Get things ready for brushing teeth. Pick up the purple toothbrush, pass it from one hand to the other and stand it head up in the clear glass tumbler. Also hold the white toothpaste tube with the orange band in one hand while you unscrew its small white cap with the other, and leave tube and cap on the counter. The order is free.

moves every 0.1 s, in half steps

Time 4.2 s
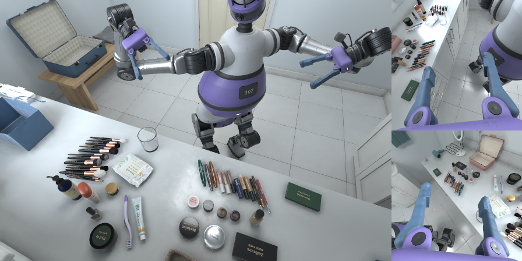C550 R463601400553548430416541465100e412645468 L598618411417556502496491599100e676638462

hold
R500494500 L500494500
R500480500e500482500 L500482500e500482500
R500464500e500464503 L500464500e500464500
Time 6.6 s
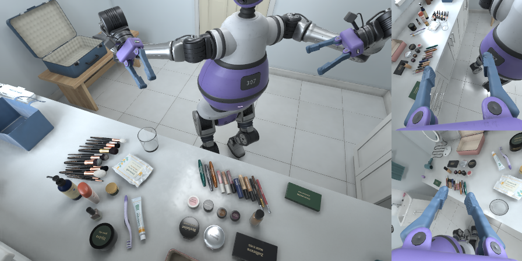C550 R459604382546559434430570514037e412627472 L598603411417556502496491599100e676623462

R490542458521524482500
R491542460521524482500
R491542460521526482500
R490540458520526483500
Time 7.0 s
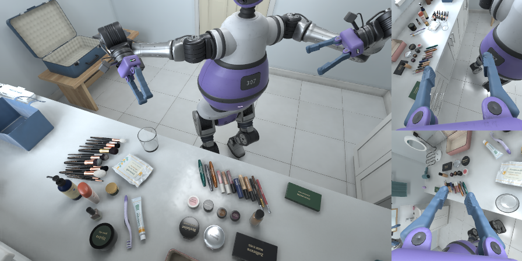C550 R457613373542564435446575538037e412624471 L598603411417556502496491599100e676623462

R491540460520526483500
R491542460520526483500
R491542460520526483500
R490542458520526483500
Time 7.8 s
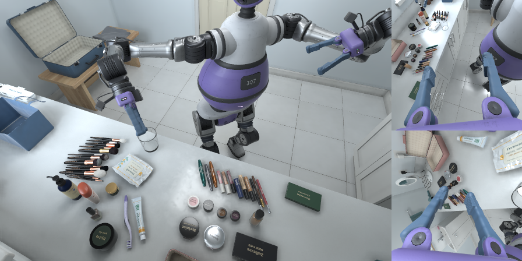C550 R453631356535572440486568572037e412618461 L598603411417556502496491599100e676623462

R490542458518530484500
R491542460515530484500
R491542460515530484500
R491540460517530486500
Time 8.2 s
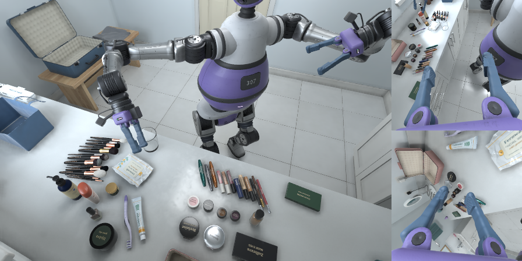C550 R451641345531576442515556582037e413617454 L598603411417556502496491599100e676623462

R491540460517530486500e507510459
R490542458517530486500
R490542458514530485500
R491542460515532487500
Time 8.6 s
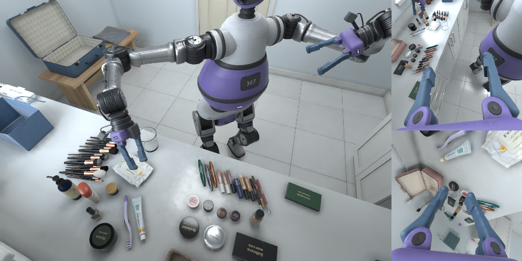C550 R449651336527579445540542581037e415619444 L598603411417556502496491599100e676623462

R491540460515532487500
R491542460512532487500
R491542460512532487500
R491540460514532488500
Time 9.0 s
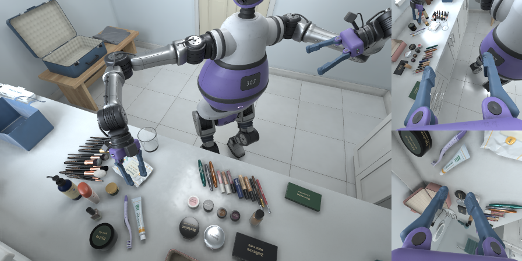C550 R447660327522583448563528572037e418620435 L598603411417556502496491600100e676623462

R491540460514532488500
R491542460512532487500
R490542458511534488500
R491540460511534488500
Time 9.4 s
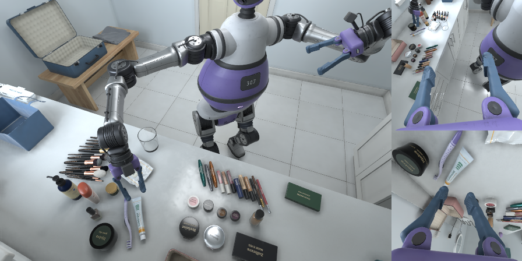C550 R445669318518586452582515556037e423623425 L598603411417556502496491599100e676623462

R491538463511534488500
R492534467511532491500
R495526476509526492500
R497516484505520493500
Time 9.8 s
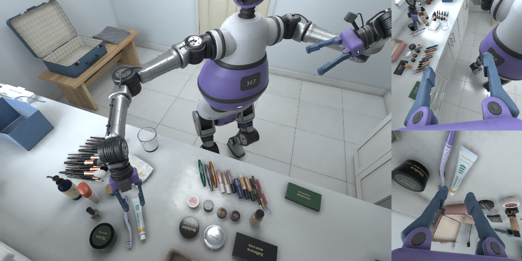C550 R443676311514588455593504537037e429627417 L598603411417556502496491599100e676623462

R498506494503512497500
R499500498
hold
hold
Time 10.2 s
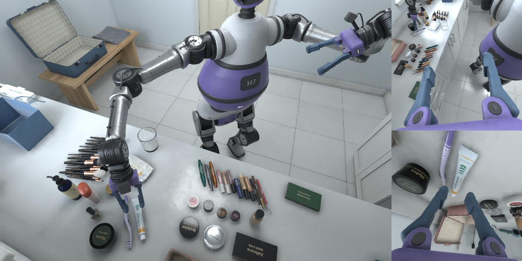C550 R443677311513588455594503534037e430627415 L598603411417556502496491599100e676623462

R502508493
R507516483
R513530470
R517540459
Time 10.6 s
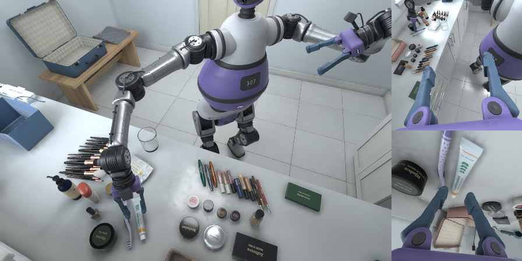C550 R445681306513588455594503534037e433629412 L598603411417556502496491599100e676623462

R519546457
R516544460
R511536470
R507528481
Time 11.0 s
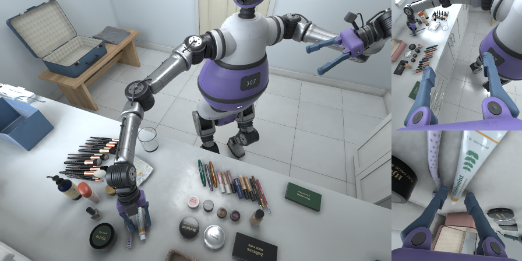C550 R448690298513589455594503534037e442633403 L598603411417556502496491599100e676623462

R504518489
R502510493
R502508496
hold
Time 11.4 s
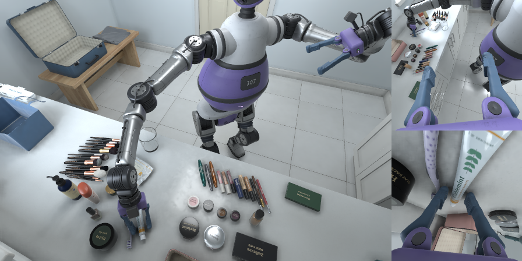C550 R448692297513588455594503534037e445635401 L598603411417556502496491600100e676623462

R500508497498498501463
hold
R500508497500500500500
hold
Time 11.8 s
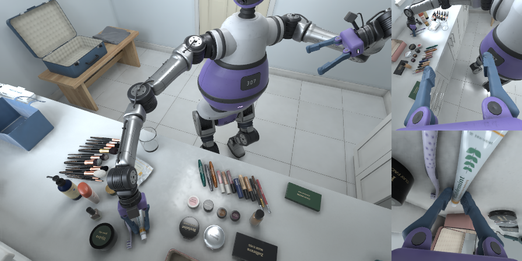C550 R449692297514588455594503535019e445635401 L598603411417556502496491600100e676623462

R499506498
hold
hold
hold
R499494498 L495504494494502502460
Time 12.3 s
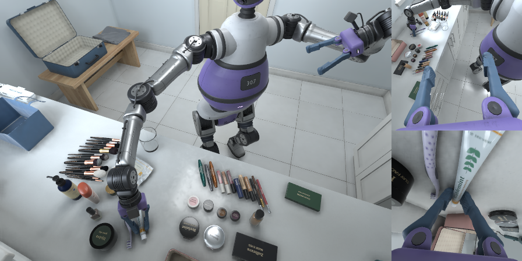C550 R449692297514588455594503535017e445635401 L598603411417556502497491600100e676623462

R499478498 L487510488487506503460
R500448500 L476516481481508503460
R503426503e487466506 L466520476477508504500
R508422509500492500500 L461526470474510504460
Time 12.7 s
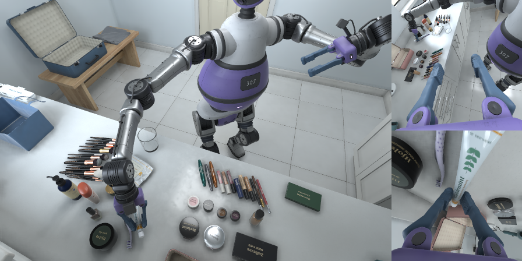C550 R449680297514588455593504536017e443630402 L592607406416554499503506600060e673627460

R520428517499482498500 L459530464474510504472
R539444532496474498500 L457530463474508504500
R553460546496466498500 L457530466474508504500
R565470557495464497500 L456528467474508504500
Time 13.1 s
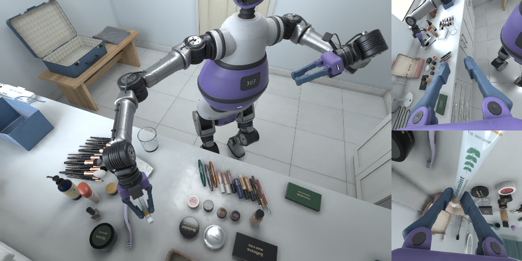C550 R457669304522587456585504552017e436627407 L583613399414551496509524597032e668632455

R572478562493464495500 L457528466474508504500
R574480563493464495500 L459530464473508502500
R574478563493464495500 L457530466473508502500
R575478565492464497500 L457530466473508502500
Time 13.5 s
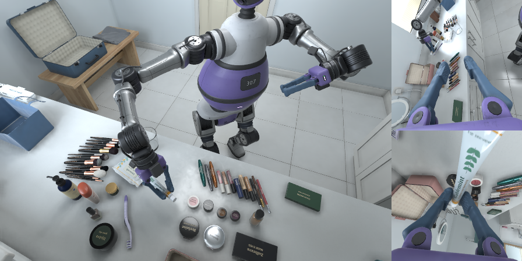C550 R475663319537583459566507575017e429626416 L572620391412547491515545588032e661637451

R575478565490464495500 L459530464474508501500
R575478565489464494500 L459528464474506501500
R575478562488464495500 L457528466473506502500
R575478562488466495500 L457530466473506502500
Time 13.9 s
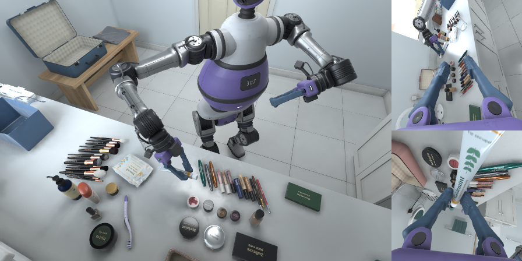C550 R489659332549579463547512587017e425624422 L564626384411544487519561577032e654642447

R574478563486468493500 L457530466474506501500
R574478563483468493500 L457528466474506501500
R574476563483466493500 L457528466473506500500
R575476565483466493500 L459530464473506500500
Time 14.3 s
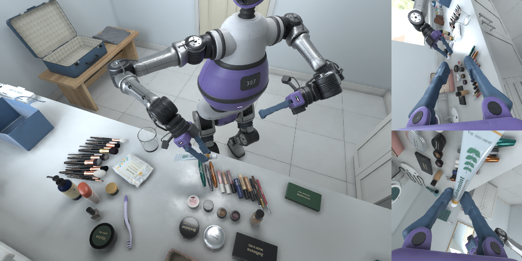C550 R506654346561572467525521594017e422623426 L554633376410541484523575562032e645645444

R572478562481470493500 L459530464473504500500
R567478559481470493500 L460528469473504500500
R560480554482470492500 L464524473473506500500
R544486539485476492500 L476518478479504500500
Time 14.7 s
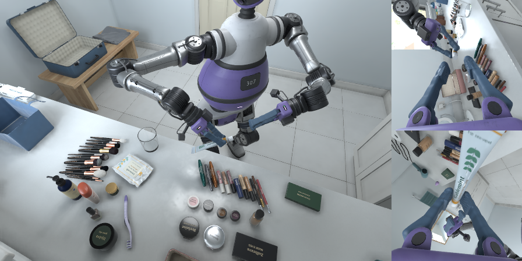C550 R522649360572564473503536593017e422623427 L544640368409537480526587543032e636648442

R528492523488484495500 L485510486484502500500
R514496509493490498500 L492504494492500499500
R504498502
R500500500
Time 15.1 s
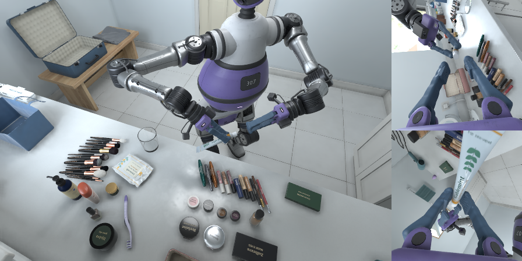C550 R525648362575561475498540592017e422623427 L543640367409536478526589538032e634649442

hold
L500500500498500501500
L499500498494502500500
L496502498492504499500
L490502498485506497500
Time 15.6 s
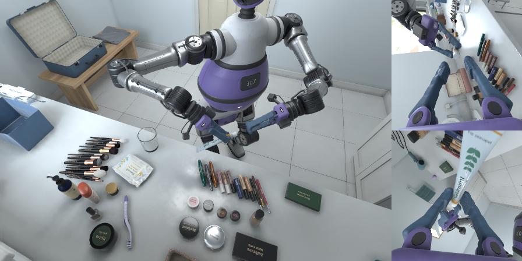C550 R524648362575561475498540592017e422623427 L543641367409535478527590534032e634650442

L487506498476508497500
L485506497470510497500
L483508496469510495500
L482508494469510495500
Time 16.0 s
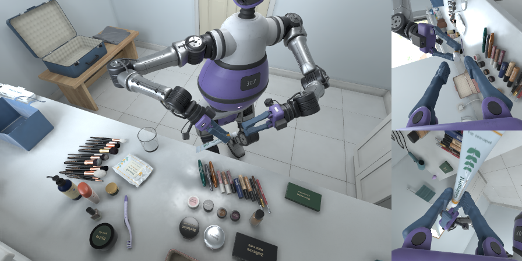C550 R524648362575561475498540592017e422623427 L540642366408533477530594516032e631651442

L482508494470510497500
L482506494475508498500
L479508494479506497500
L478508496486504499500
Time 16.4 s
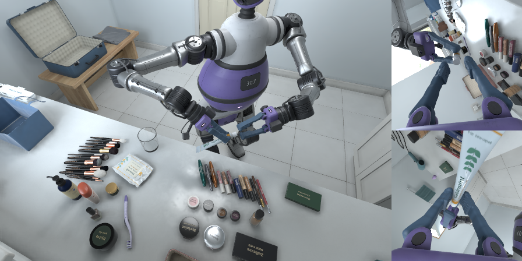C550 R524648362575561475498540592017e422623427 L535644365408531477533594491032e627653441

L478508496494502500500
L485506495
L490502498
hold
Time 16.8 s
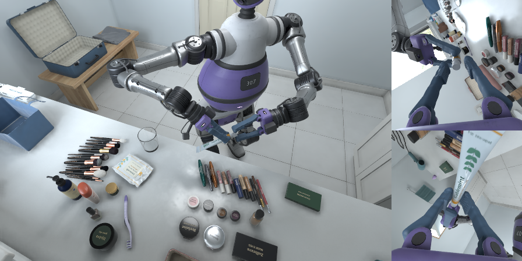C550 R524648362575561475498540592017e422623427 L531645364407530477533594489032e624652441

hold
L500500500
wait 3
L502498499500500500468
hold
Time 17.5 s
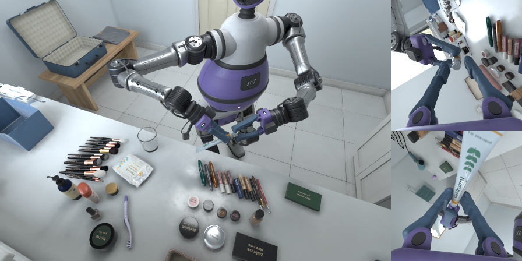C550 R524648362575561475498540592017e422623427 L531645364408530477533594489026e624652441

hold
hold
L500500500507498502500
L500500500542486511500
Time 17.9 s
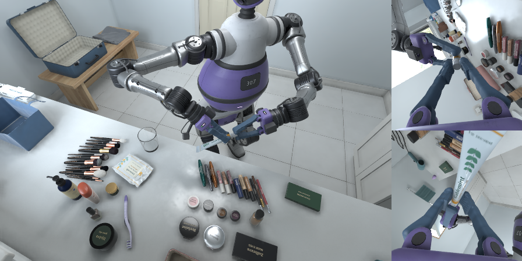C550 R524648362575562476497540592017e422623427 L531645364407530477532595495015e624652441

L500500500579474521500
R500498500499502498500 L500500500598468524500
L501500502600468524500
L501500502600468527500
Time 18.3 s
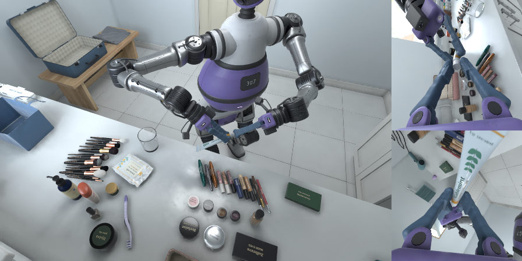C550 R524648362575561475498540592017e422623427 L531645364408531477508575566015e625651440

L500500500600466527500
L500500500599466525500
L501500502599468525500
L501500502600468527500e503500500
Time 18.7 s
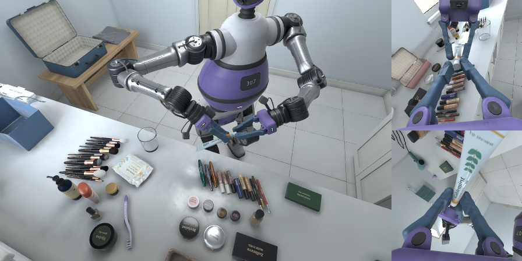C550 R525648362575561475498540592017e422623427 L532644364408531477478507597015e627649440

L501500502600466527500
L501500502600468527500
L501500502600468527500
L501500502599468525500
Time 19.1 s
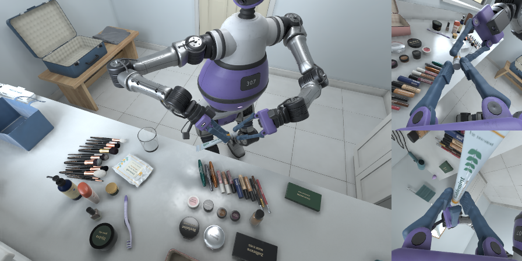C550 R525648362575561475498540592017e422623427 L532645364408530477462435566015e628648440

L501500502599468525500
L501500502600468527500
L501500502600468527500
L500498503600468527500
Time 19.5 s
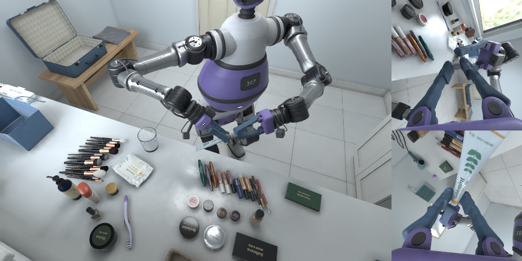C550 R525648362575561475498540592017e422623427 L532645364407530477471405491015e630646439

L500498503599468525500
L500498503599468525500e507490499
L501498502600468527500
L501498502600466527500
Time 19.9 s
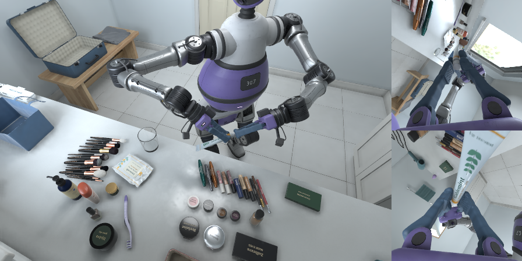C550 R525648362575561475497540592017e422623427 L532645364408530477498437423015e631643439

L500500500599466525500
L501498502599468525500
R499502498500502500500 L501498502600468527500
L501498502600466527500
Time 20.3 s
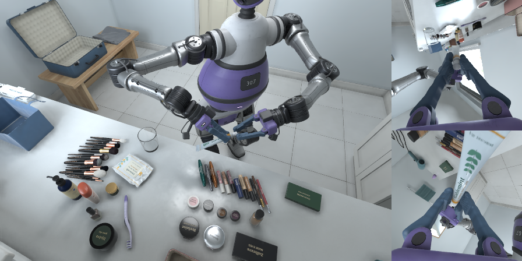C550 R525648362575561475497540591017e422623427 L532645364407530478524500403015e633638438

L500498500592468523513
L500498500557480514500
hold
hold
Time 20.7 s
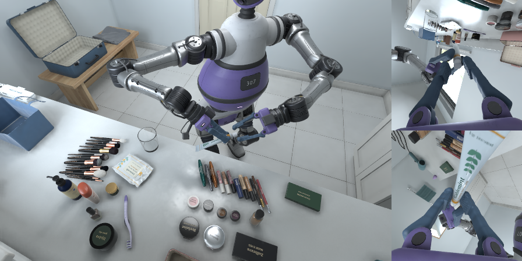C550 R524648362575561474498540592017e422623427 L532644364408530477535545418028e634635438

L500500500494502500500
L500500500478508496500
L500500500457514490500
L500500500432522482500
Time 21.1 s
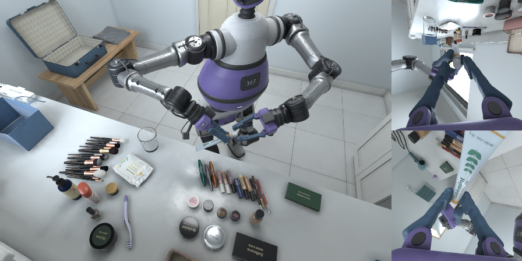C550 R524648362575561475498540592017e422623427 L532644364407530477530521407028e634636438

L500502500415528478500
L500500500408528477500e491526502
L500500500408528477500
L500500500408530477500
